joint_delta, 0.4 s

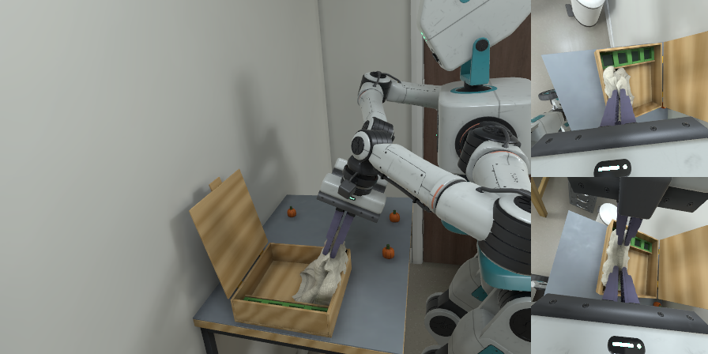R joints 107 -15 -98 92 -105 54 19, 356 280 147, 30 51 -80, 92 5 38, 7. L joints 105 97 -90 141 -96 86 137, 352 363 146, 38 2 -92, 92 5 38, 6. Torso joints 305. Base. Camera 120 1075 609, 43 -83 -34, -90 -41 -14

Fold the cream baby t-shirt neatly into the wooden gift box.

R518506523492523516478501 L517481531485528529500502 B500500500
